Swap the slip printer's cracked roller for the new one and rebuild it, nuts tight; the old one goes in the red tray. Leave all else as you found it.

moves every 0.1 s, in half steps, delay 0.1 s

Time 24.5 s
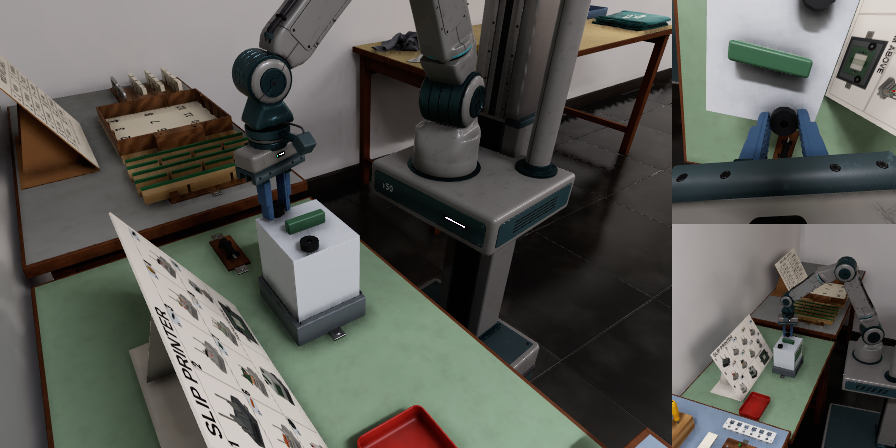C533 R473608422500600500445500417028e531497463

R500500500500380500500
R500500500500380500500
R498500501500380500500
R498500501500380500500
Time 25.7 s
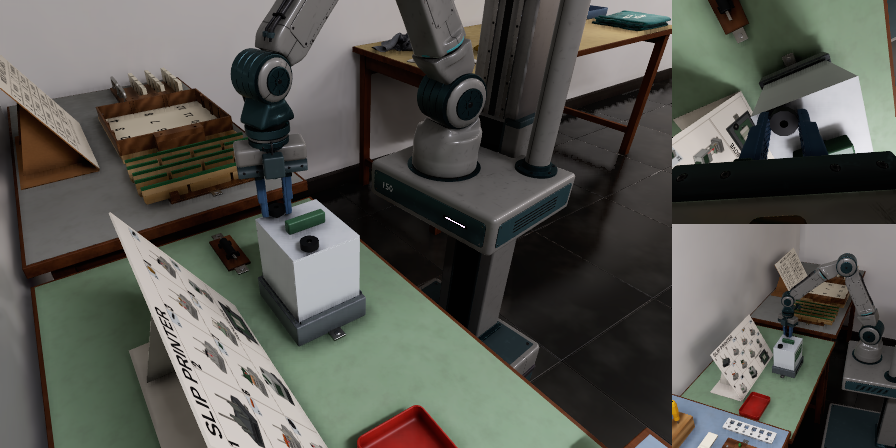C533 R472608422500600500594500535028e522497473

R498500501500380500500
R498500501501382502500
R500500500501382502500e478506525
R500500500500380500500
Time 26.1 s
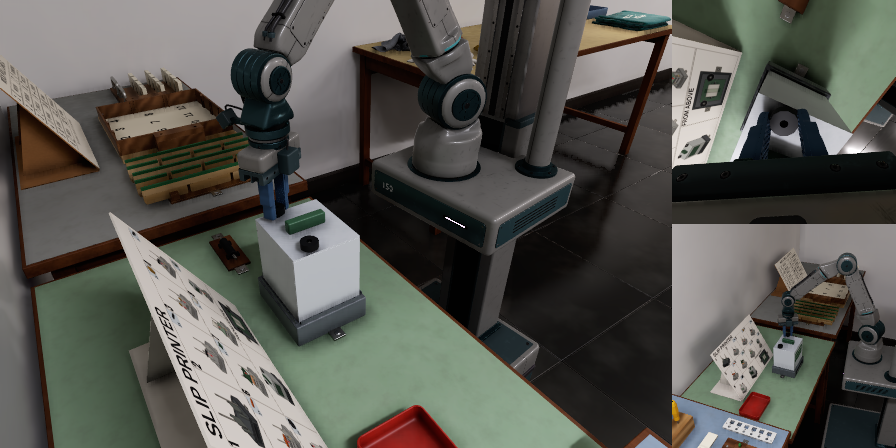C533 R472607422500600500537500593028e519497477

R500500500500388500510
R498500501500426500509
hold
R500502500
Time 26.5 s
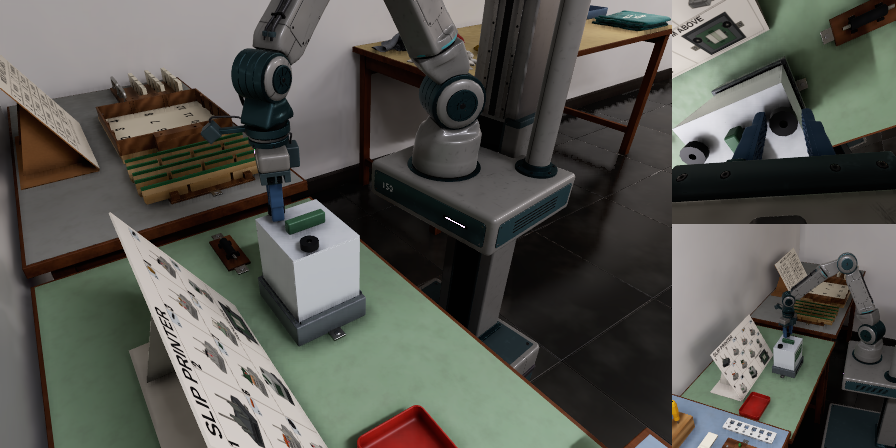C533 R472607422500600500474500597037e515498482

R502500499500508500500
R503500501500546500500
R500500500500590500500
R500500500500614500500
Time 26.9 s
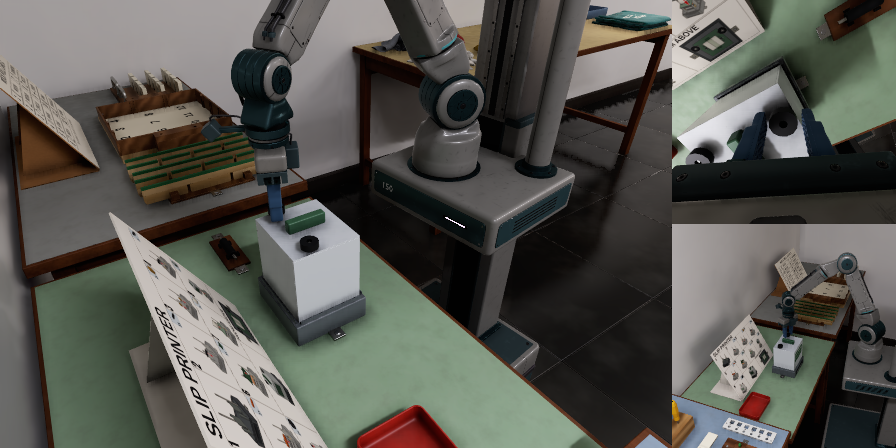C533 R472608423500600500494500600037e515498481

R500500500500620500500
R500498500500620500500
R500498500500620500500
R500500500500620500500
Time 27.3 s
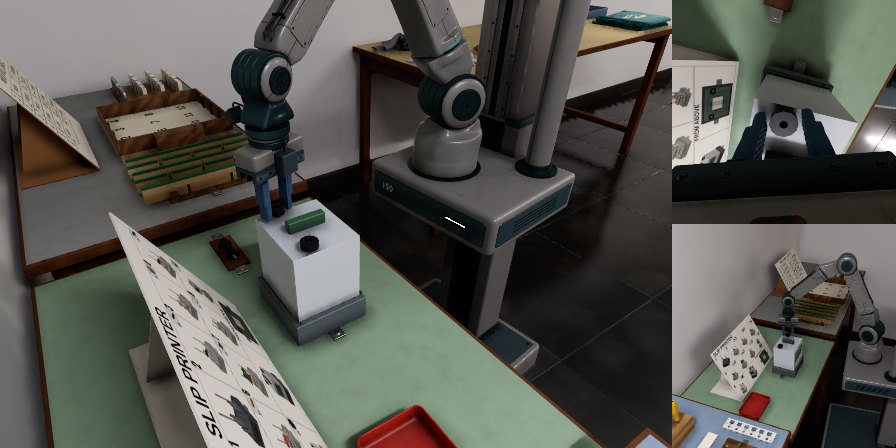C533 R472607422500600500570500572037e519497477

R501500502500620500500
R500500500500620500500
R500498500498620501500
R500500500498618501500
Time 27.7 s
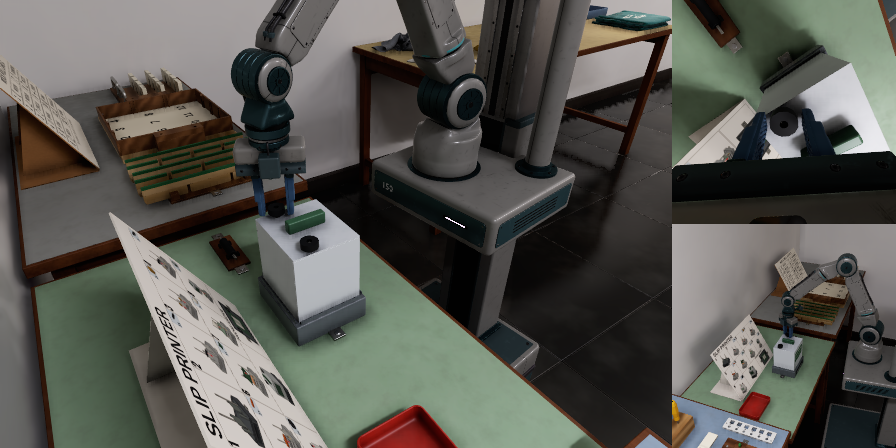C533 R472608422500600500600500496037e523496473

R500500500500618500500
R500500500499620498500
R500500500499620498500
R500500500500620500500
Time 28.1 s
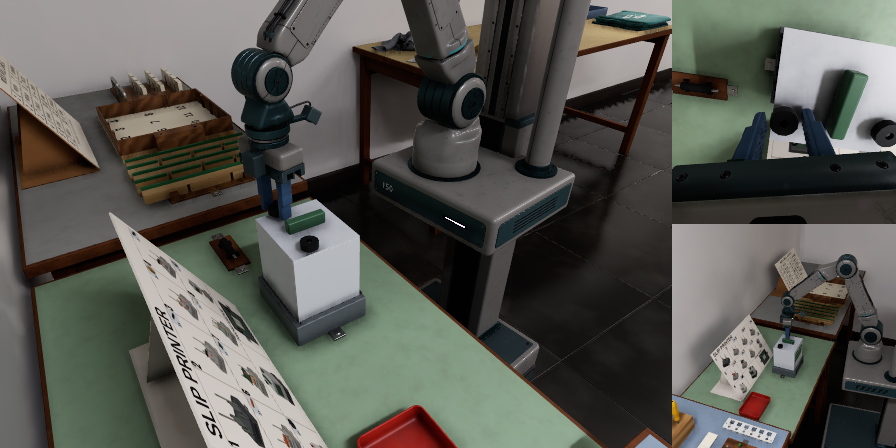C533 R472608422500600500564500423037e526496469

R500500500500620500500
R500500500500620500500
R501500502500620500500
R500500500500618500500
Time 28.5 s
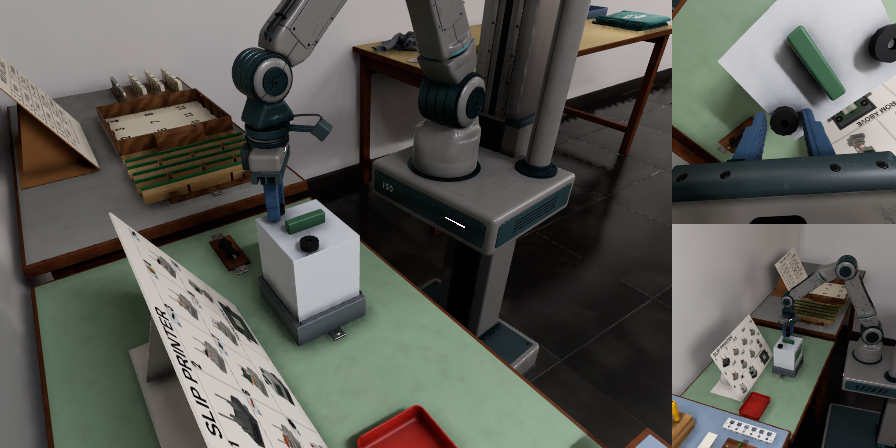C533 R472607423500600500486500401037e529496466

R499500498498618501500
R500500500498620501500
R500500500499620498500
R500500500499620498500
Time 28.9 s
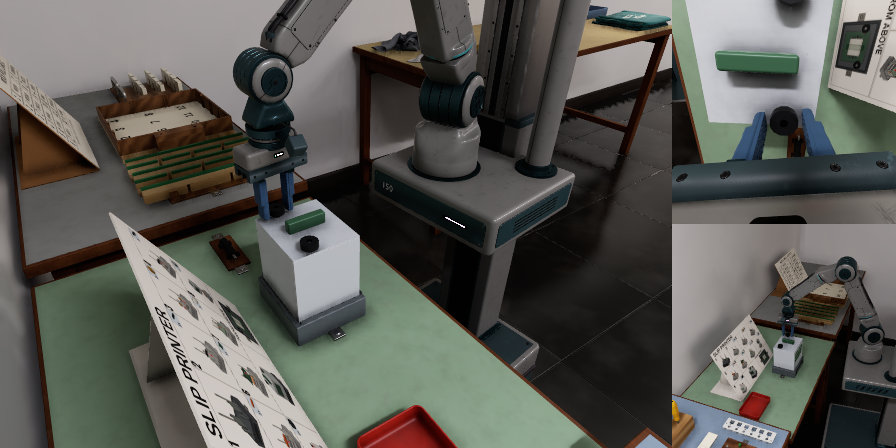C533 R473608422500600500417500444037e531496462

R498500501500620500500
R501500502500620500500
R500500500500612500500
R500500500500572500500
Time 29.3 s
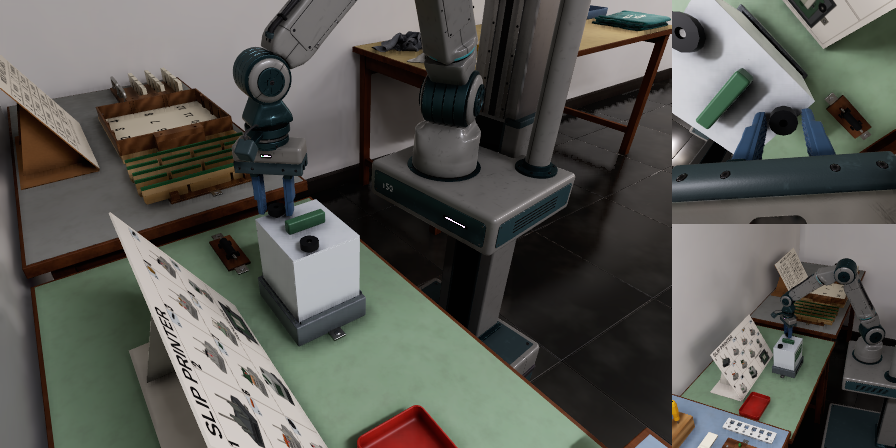C533 R472608422500600500403500524037e534497458

R500500500500530500500
hold
hold
R500498500500498500463
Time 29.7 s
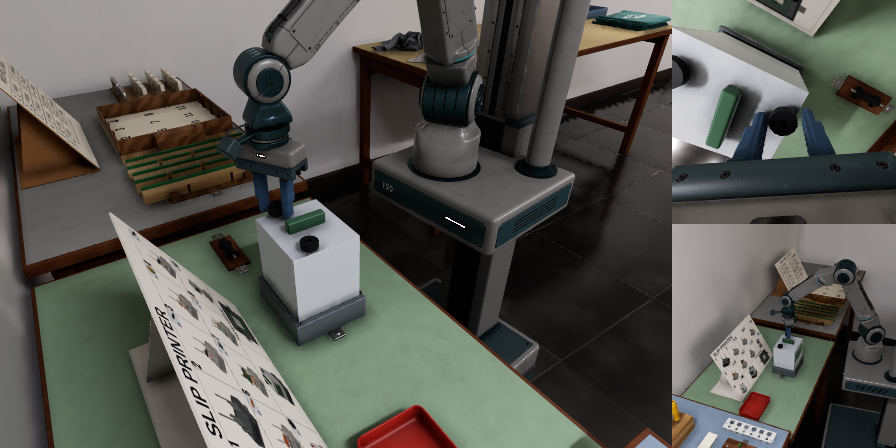C533 R472608422500600500411500546037e535498457

hold
hold
hold
R500498500500492500500
R500498500500454500500
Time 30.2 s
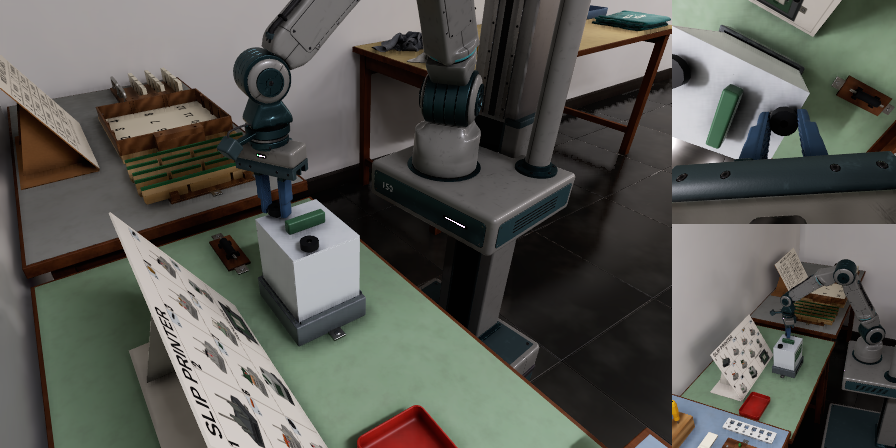C533 R472608422500600500411500545028e535498457

R500498500500410500500
R500498500500386500500
R500498500500382500500
R500498500501380502500
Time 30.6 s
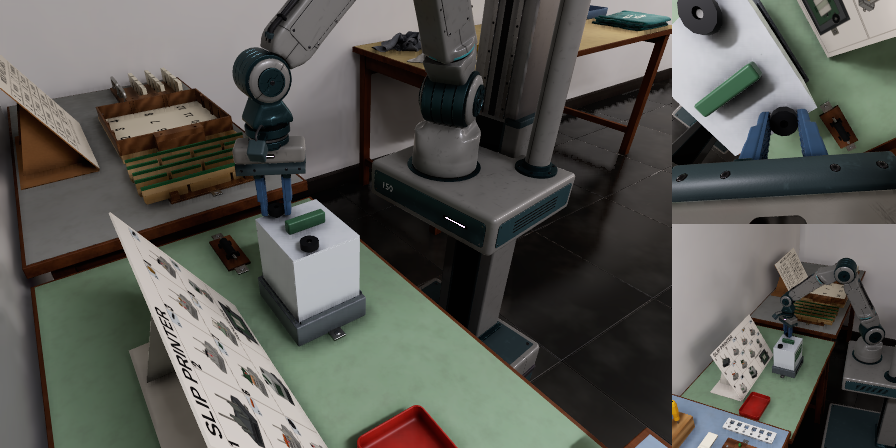C533 R472608422500600500401500485028e534497459

R500498500501380502500
R500498500500380500500
R498498501500380500500
R498498501501380502500
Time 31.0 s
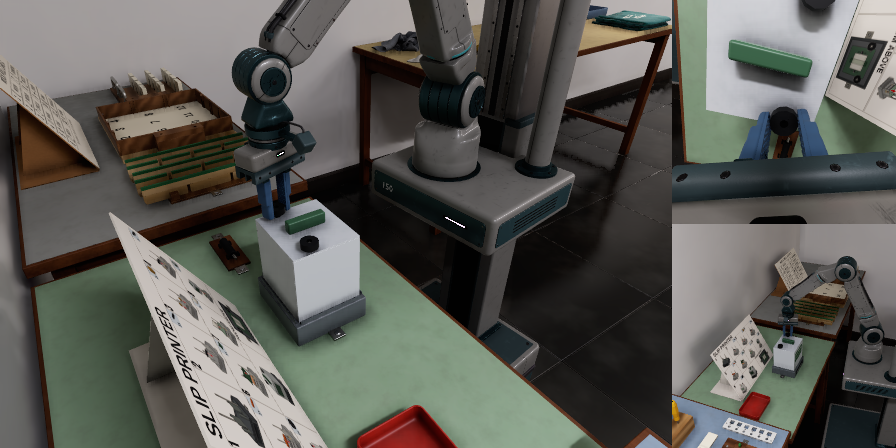C533 R472608422500600500445500417028e531496463

R500498500500380500500
R500498500500380500500
R500498500501380502500
R500500500500380500500
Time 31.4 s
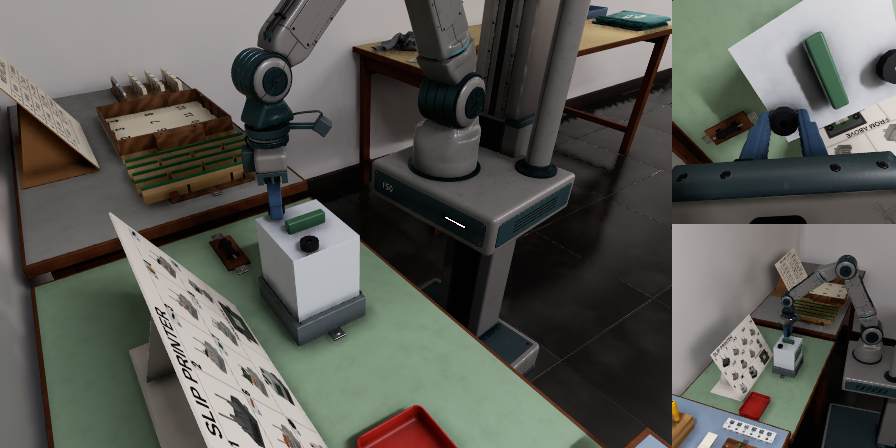C533 R472607422500600500525500403028e528496467

R500500500500380500500
R498500501501380502500
R498500501500382500500
R498500501500380500500
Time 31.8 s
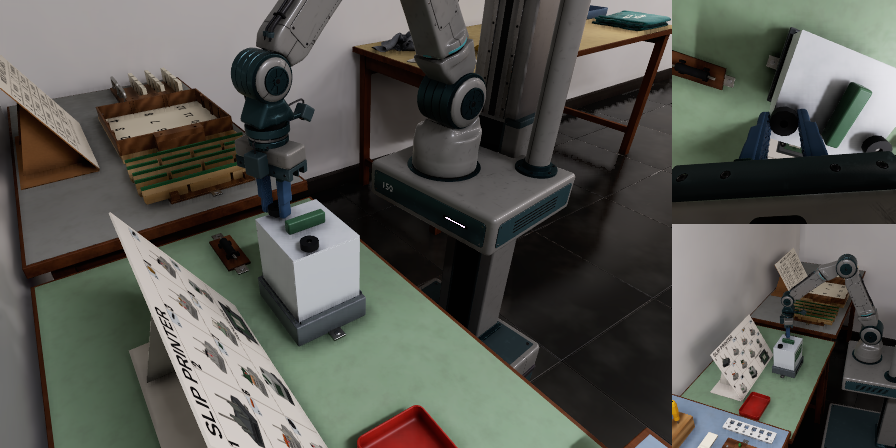C533 R472607422500600500589500454028e525496470

R498500501501380502500
R498500501501380502500
R498500501501380502500
R498500501501380502500
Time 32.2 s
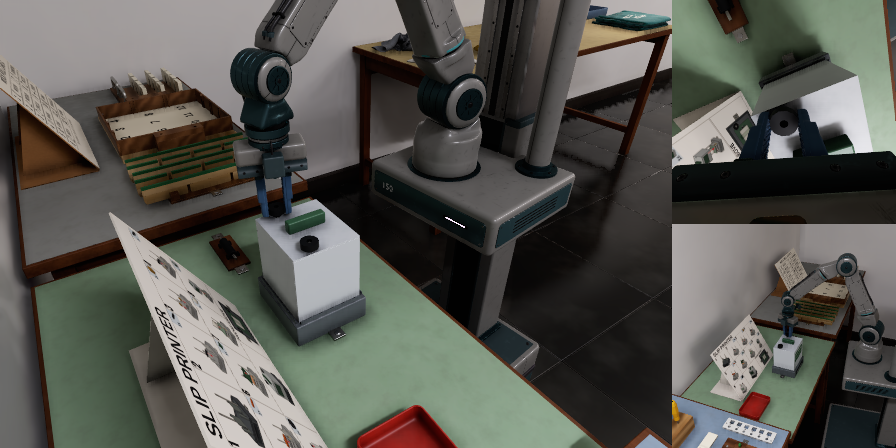C533 R473607422501600500594499535028e522497473

R498500501500380500500
R498500501500380500500
R498500501501380502500
R498500501500380500500
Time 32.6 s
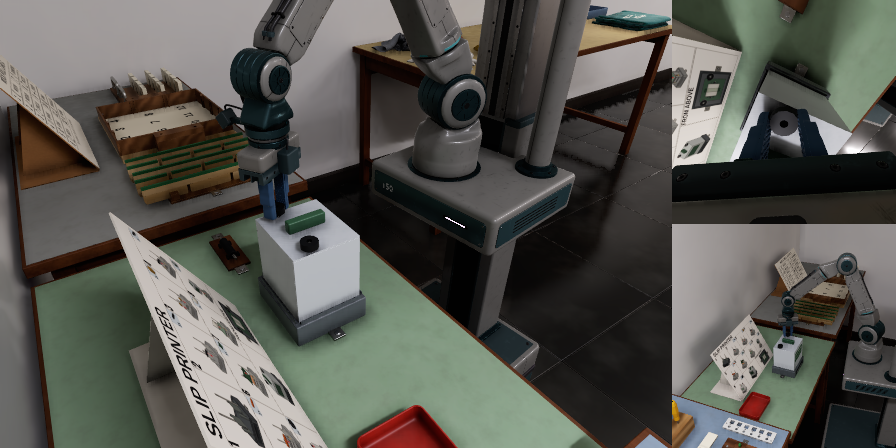C533 R473607422501600500536500593028e519497477

R498500501500388500500
R498500501500428500500
R498500501500470500500
hold
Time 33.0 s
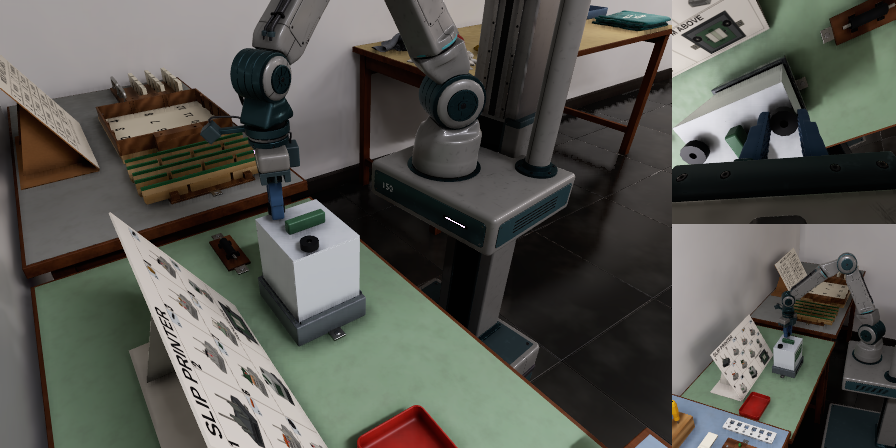C533 R473607422500600500474500597028e515498481

hold
R498500501500502500510
R498500501500502500509
hold
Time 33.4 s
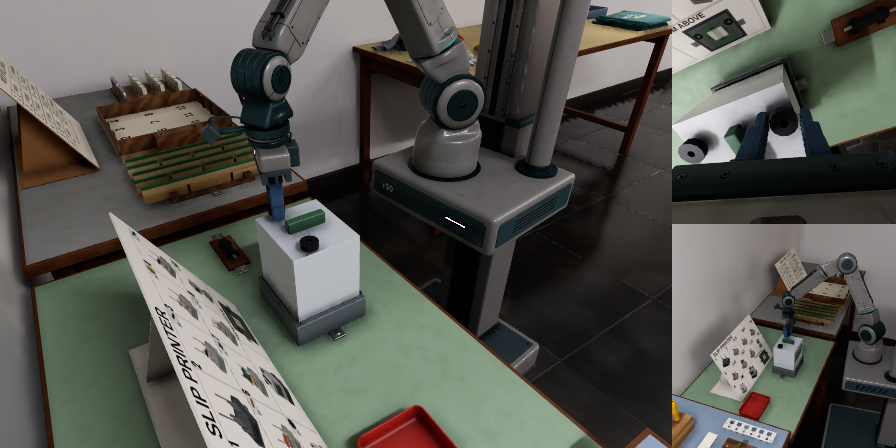C533 R472607422500600500473500596038e515498481

hold
R502500499500508500500
R502500499500546500500
R502500499500590500500
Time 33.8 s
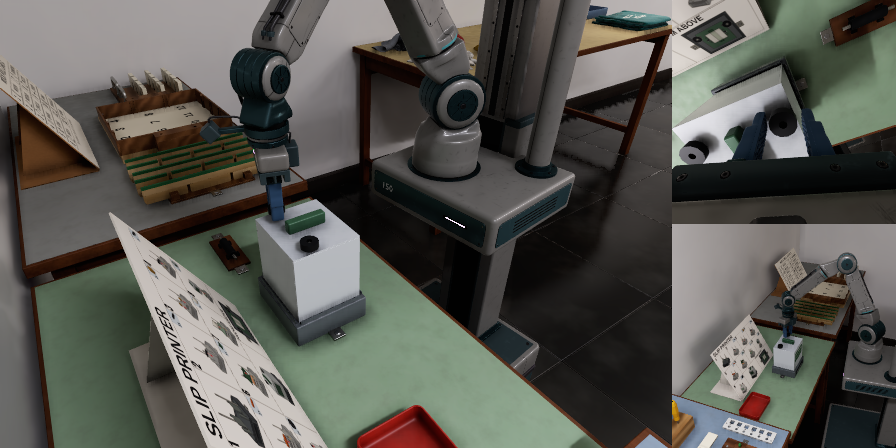C533 R472607422500600500478500598037e515498481

R502500499498614501500
R500500500498620501500
R499498503500620500500
R500500500500620500500
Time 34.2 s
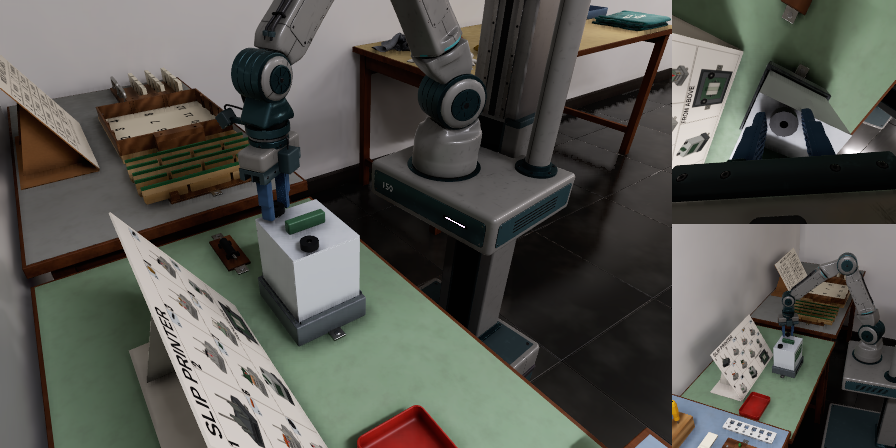C533 R472607422500600500553500585037e519497477

R500500500500620500500
R500500500500620500500
R500498500500620500500
R500498500500618500500
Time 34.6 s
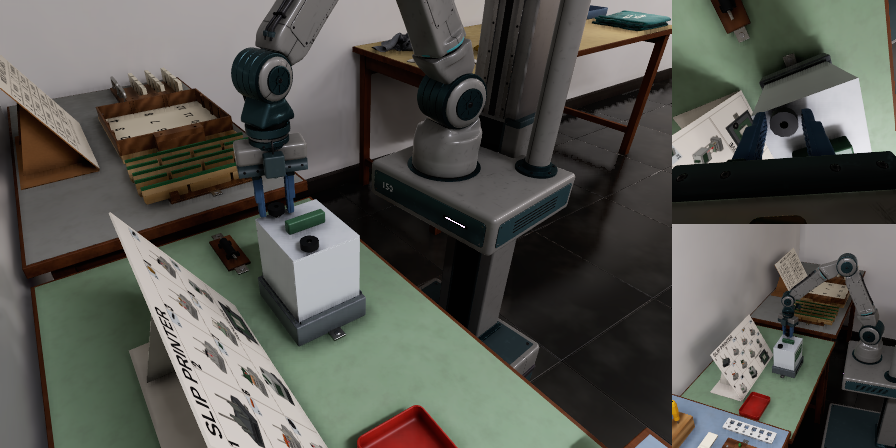C533 R472607422500600500599500517037e522496473

R500500500499618498500
R500500500499620498500
R500500500500620500500
R500500500500620500500
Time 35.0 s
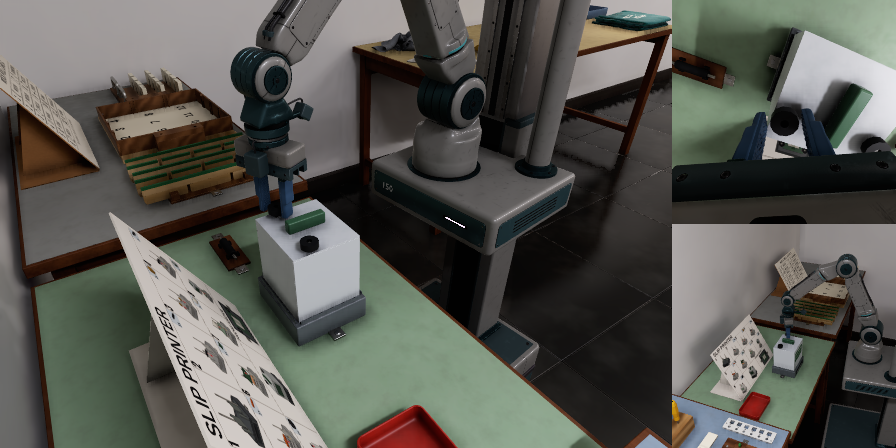C533 R472607422500600500579500438037e525496470

R500500500500620500500
R498500501500620500500
R500500500500618500500
R502500499498620501500
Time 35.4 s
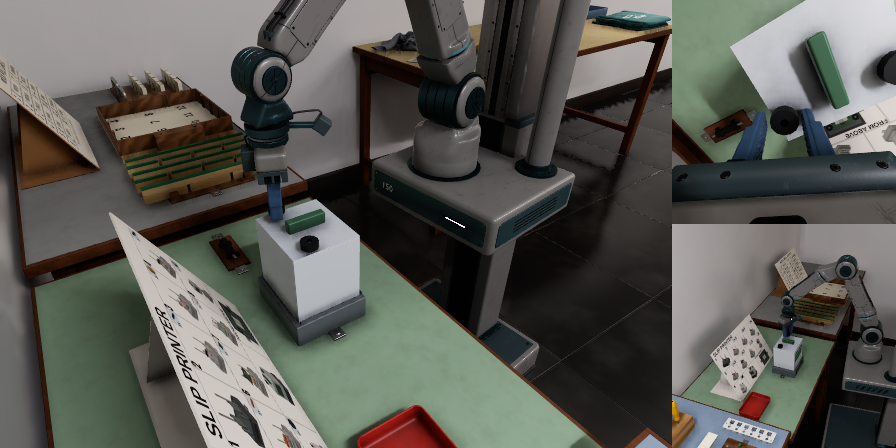C533 R472607422500600500507500400037e528496467

R500500500500620500500
R500500500500612500500
R500500500500572500500
R500500500498530501500
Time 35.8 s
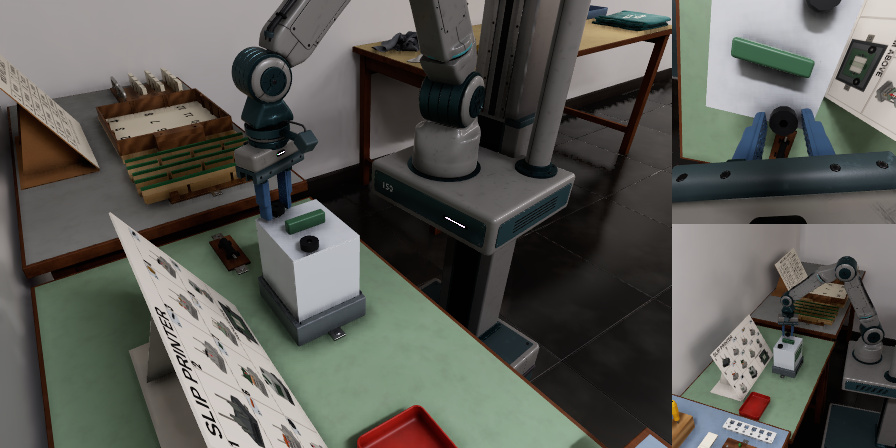C533 R472607422500600501434500425037e531496463

hold
hold
hold
R501500502500500500463
hold
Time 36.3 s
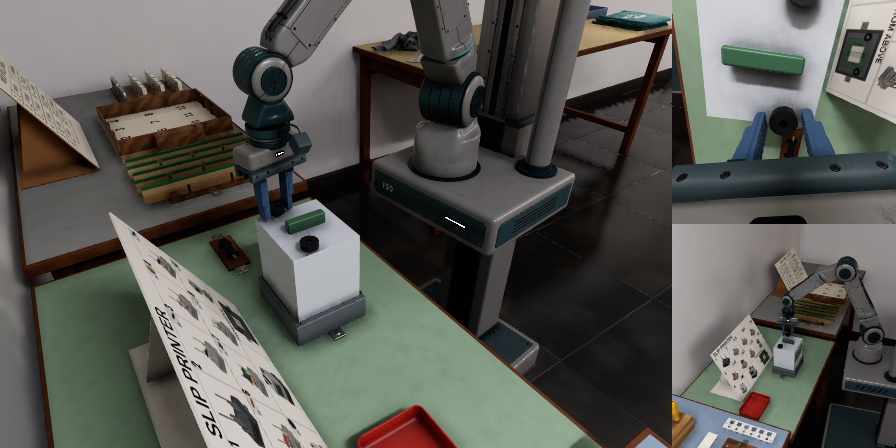C533 R472607422500600500429500429037e531496463

hold
hold
R500500500500474500500
R500500500502430499500
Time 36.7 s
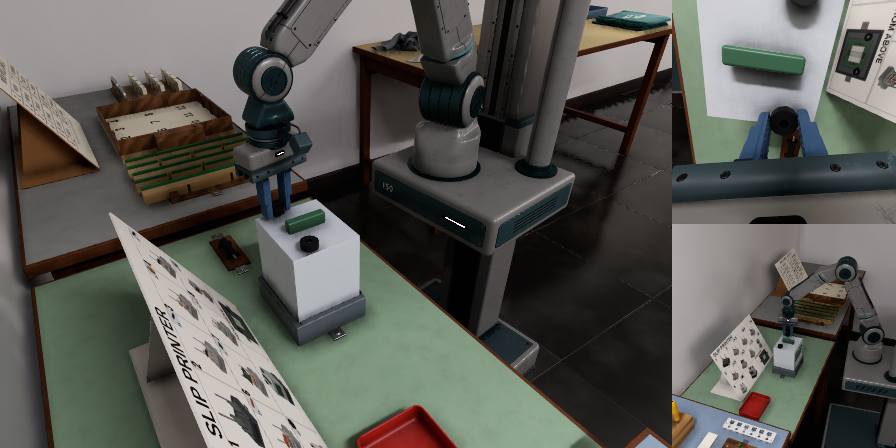C533 R472607422500600500429500429028e532496463

R500500500502396499500
R500500500500382500500
R500500500500380500500
R500500500503380501500
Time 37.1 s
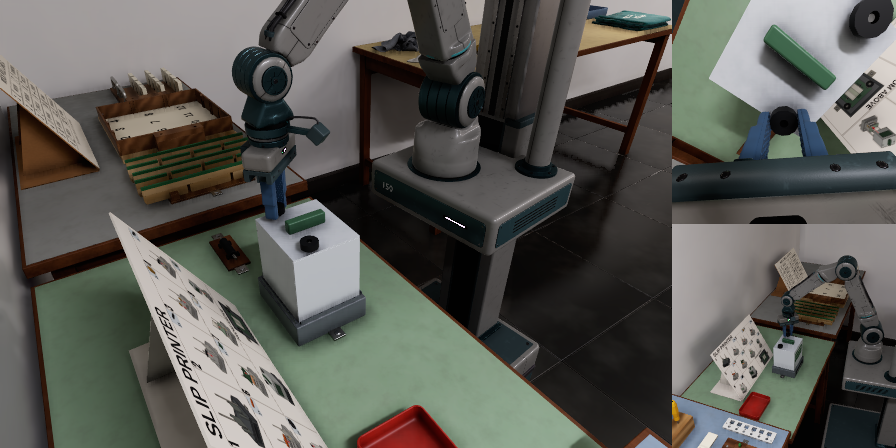C533 R472607422500600499483499401028e529496465

R500500500501380502500
R501500502501380502500
R501500502501380502500
R499500503501380502500
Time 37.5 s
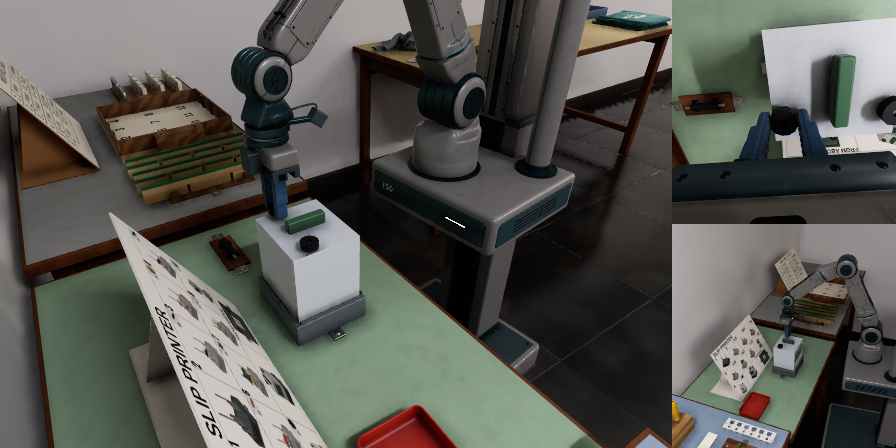C533 R472607422500600499562499422028e526496469

R499500503501380502500
R499500503501380502500
R499500503501380502500
R499498503501380502500
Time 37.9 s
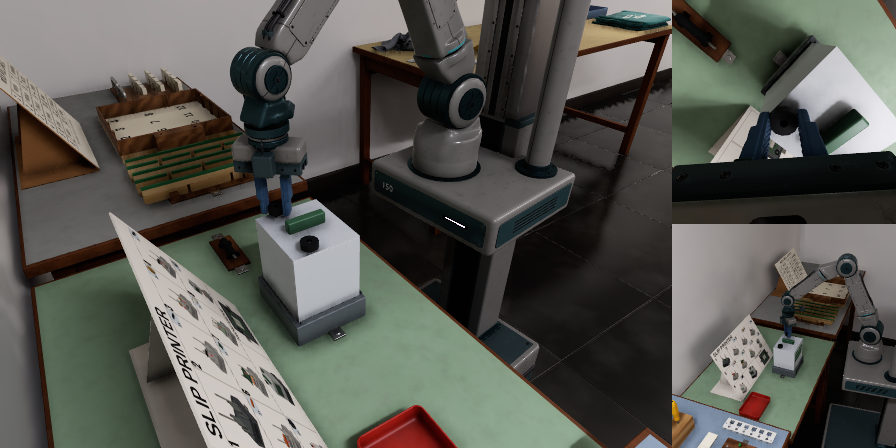C533 R473607422501600500600499494028e523496472

R498498501501380502500
R498498501499380503500
R498496501499380503500
R498496501499380503500
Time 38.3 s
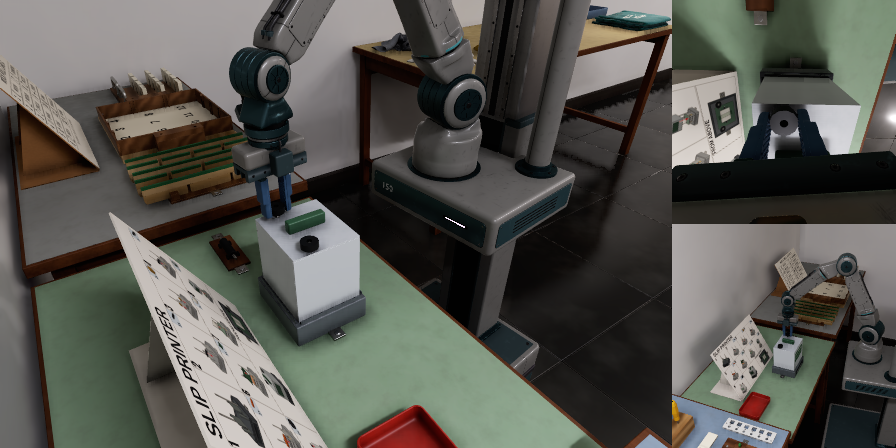C533 R473607422501600500571499570028e520497476

R498496501499380503500
R498496501499380503500
R500496500498406501500
R500498500500450500500
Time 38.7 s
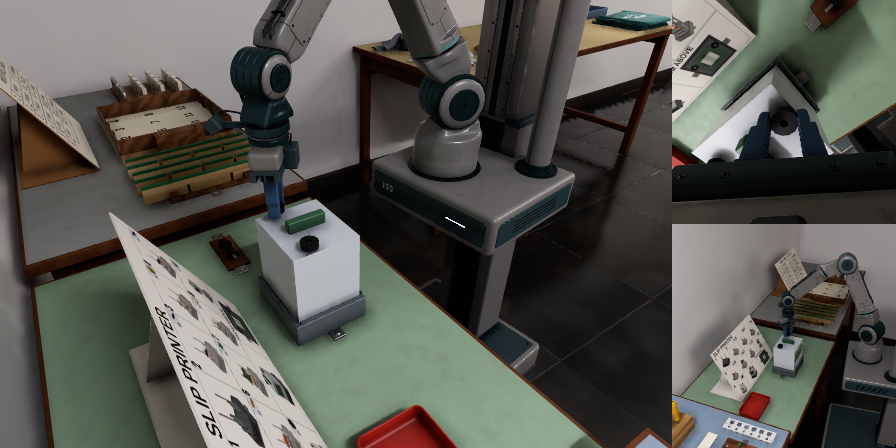C533 R473607422500600500495500600028e517498480

hold
hold
hold
R502474499500504500500
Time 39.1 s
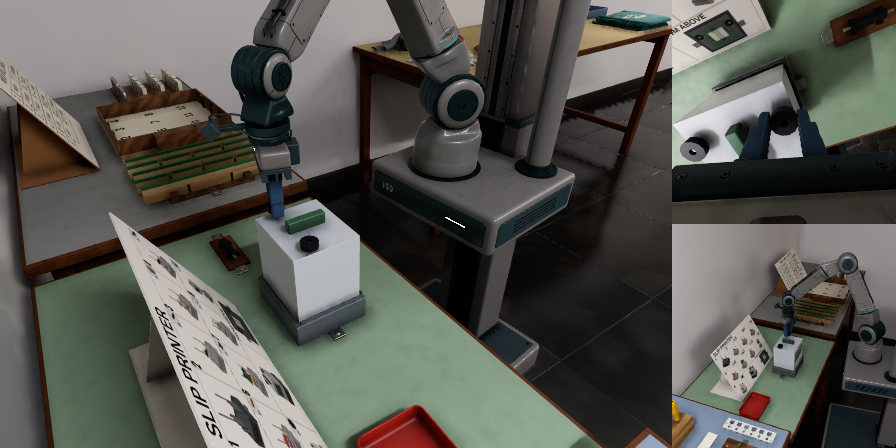C533 R472606422500600500473500596028e516498481

R503448493500510500500
R508424476500516500500
R516422456500522500500
R524442428500524500500
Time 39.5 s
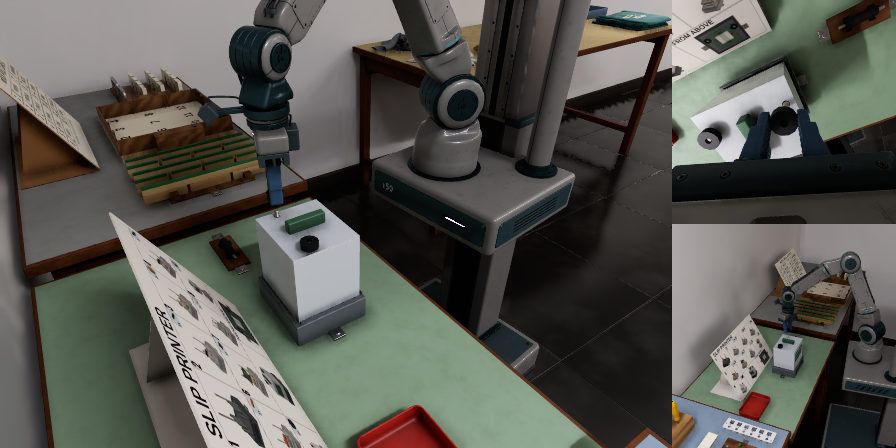C533 R473597421500600500479500598028e521496481

R532474408500526500500
R533506398500524500500
R533528398499520498500
R533544403499518498500
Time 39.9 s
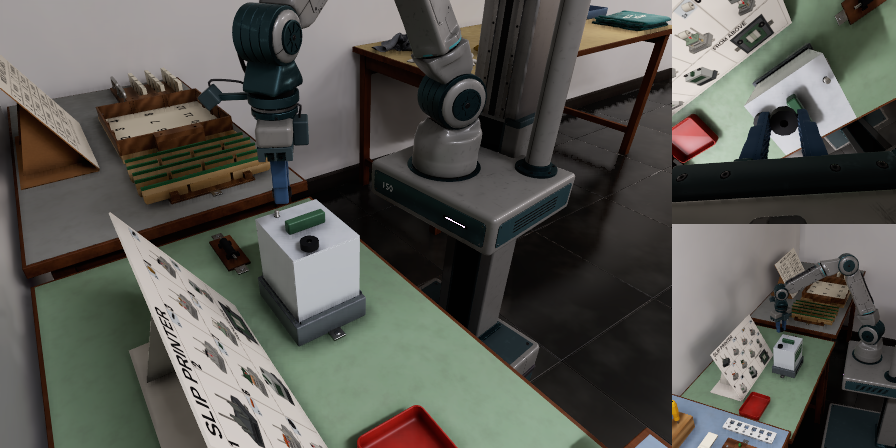C533 R479591404500600500497500600028e520497474

R532554408500518500500
R530566415498518501500
R526574424498518501500
R521586435498518501500
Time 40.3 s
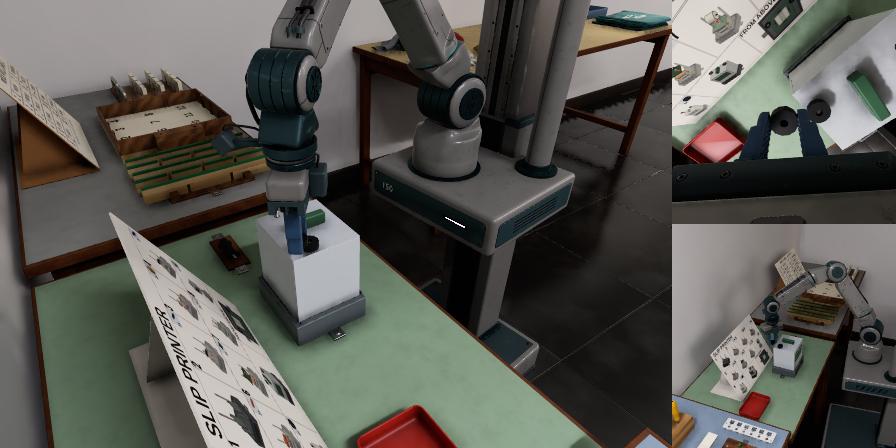C533 R486601385500600501509499600028e515505460

R518592444500518500500
R515600454500518500500
R511602463498520501500
R509608474498518501500
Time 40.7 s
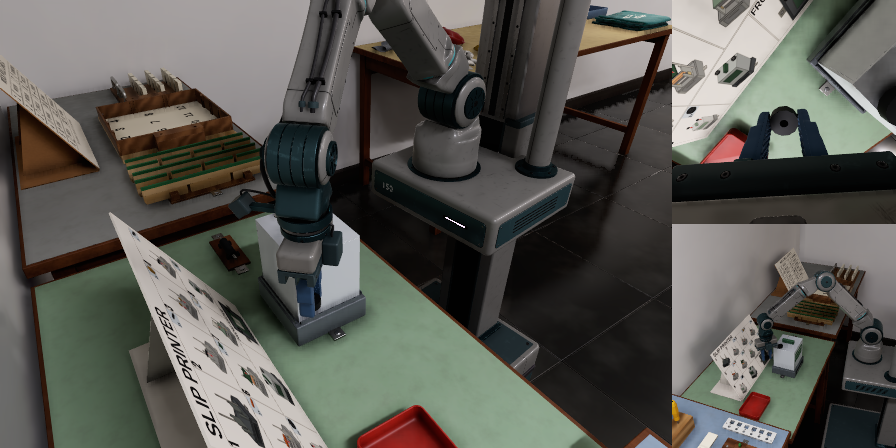C533 R489619373500600501522499598028e511516446

R505608482498518501500
R502604489498516501500
R502594492498514501500
R502572496500510500500
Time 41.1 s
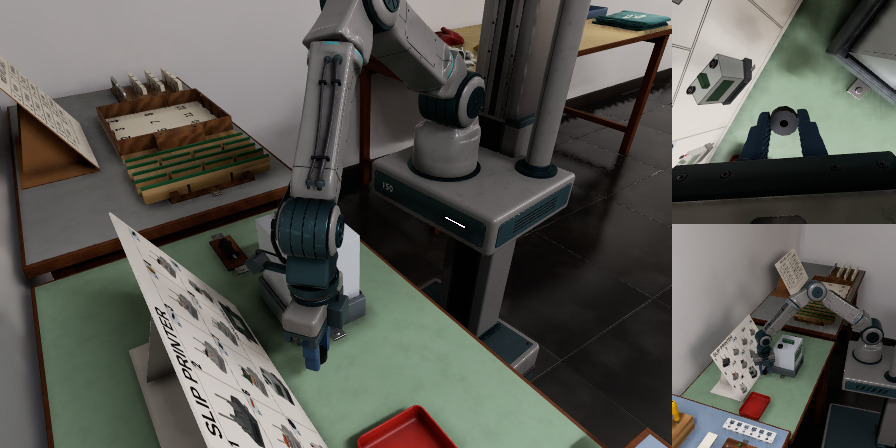C533 R491641369500600500534500594028e508527436

R500548500
R501522502
hold
R500500500
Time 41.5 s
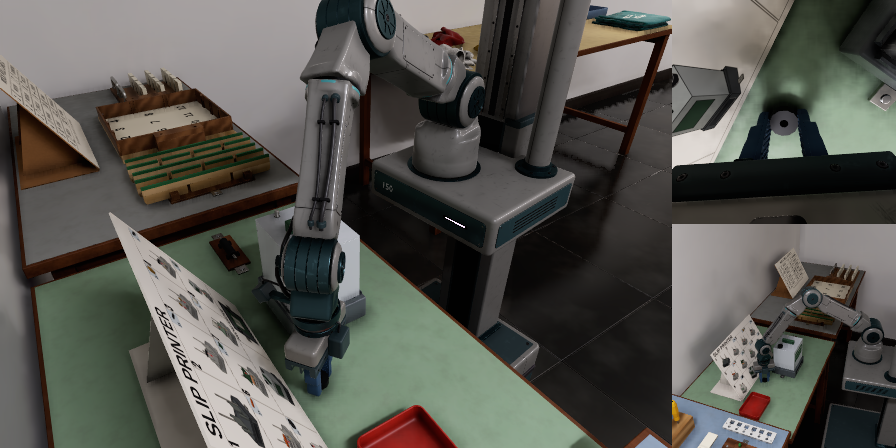C533 R491652369500600501538500592028e507534432

hold
hold
hold
R500500500500500500516
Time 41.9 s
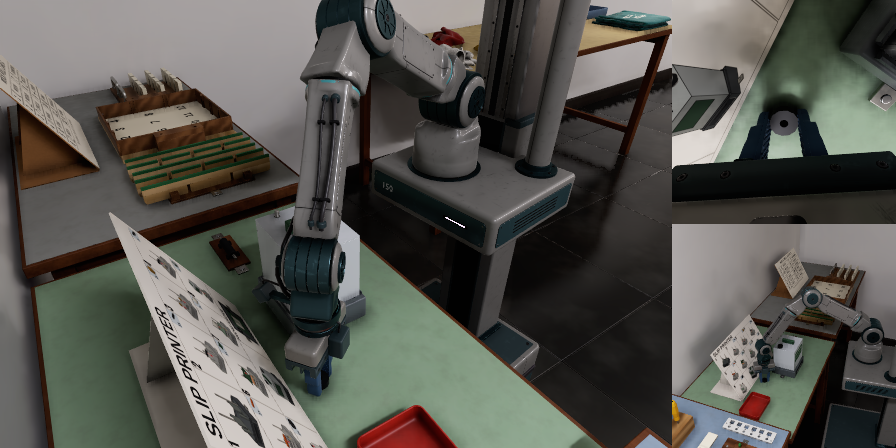C533 R491652369500600500538500592028e507534432

hold
hold
hold
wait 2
R500466500500532500500
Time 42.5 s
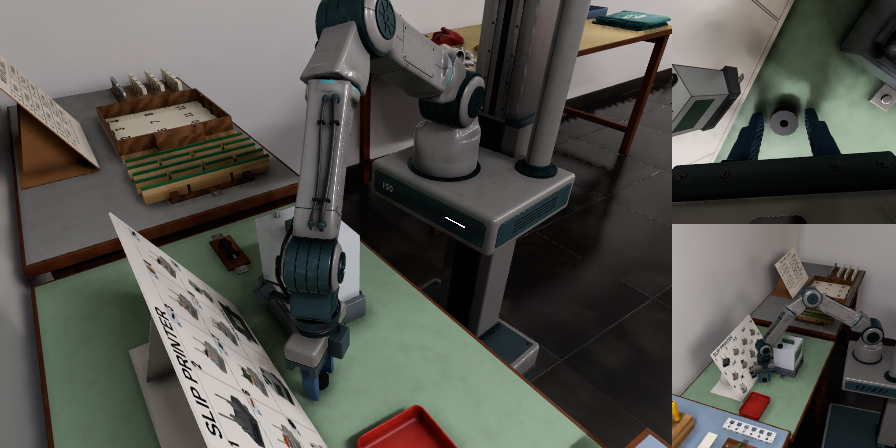C533 R491652368500600500538500592044e507534432

R501428502498566501500
R501396502498592501500
R501390504499602498500
R498384504499610498500
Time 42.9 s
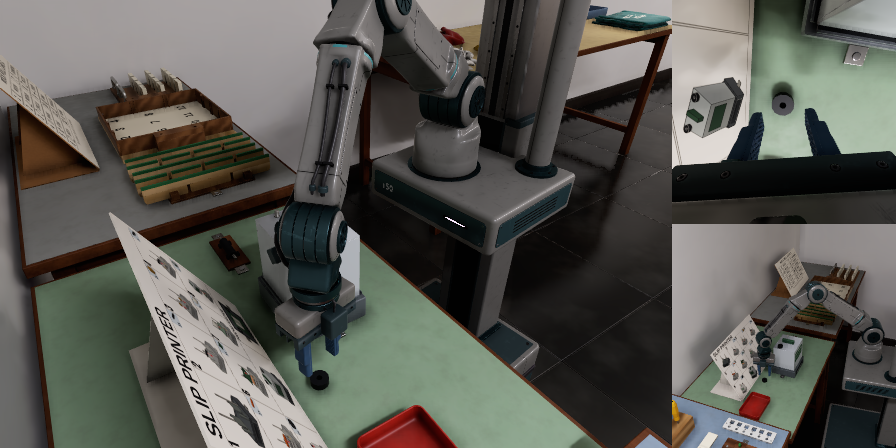C533 R491638369500600500576500565044e512525434

R499382506500612500500
R502380506500614500500
R500384507502614499500
R498386511501614497500
